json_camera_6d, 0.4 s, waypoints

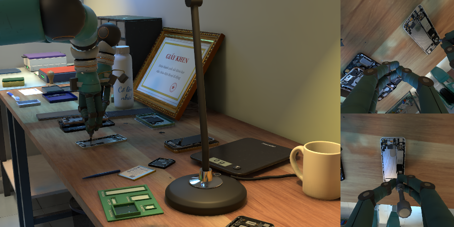R -213 32 1251, 3 97 24, 57 18 -80, 3, tips 0 -9 145, 12 9 146, -12 13 145. L -223 0 1384, -18 98 1, -34 -5 -94, 0, tips 0 6 145, 12 -4 146, -12 -3 146. Base. Camera 391, -2 -97 -25
{"right": {"position": [-0.213, 0.032, 1.251], "rotation": [0.823, -0.161, 0.545, 0.567, 0.184, -0.803], "gripper": 0.003, "thumb": [0.000, -0.009, 0.145], "index": [0.012, 0.009, 0.146], "middle": [-0.012, 0.013, 0.145]}, "left": {"position": [-0.223, 0.000, 1.384], "rotation": [0.922, 0.174, -0.345, -0.341, -0.052, -0.939], "gripper": 0.000, "thumb": [0.000, 0.006, 0.145], "index": [0.012, -0.004, 0.146], "middle": [-0.012, -0.003, 0.146]}, "base": [0.000, 0.000, 0.000]}

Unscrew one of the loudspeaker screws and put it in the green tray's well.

{"right": {"position": [-0.213, 0.024, 1.249], "rotation": [0.819, -0.162, 0.551, 0.573, 0.182, -0.799], "gripper": 0.000, "thumb": [0.000, 0.007, 0.137], "index": [0.012, 0.003, 0.143], "middle": [-0.012, -0.006, 0.137]}, "left": {"position": [-0.223, -0.001, 1.384], "rotation": [0.924, 0.168, -0.344, -0.340, -0.056, -0.939], "gripper": 0.000, "thumb": [0.000, 0.004, 0.144], "index": [0.012, -0.002, 0.145], "middle": [-0.012, -0.002, 0.146]}, "base": [0.001, 0.000, 0.000]}
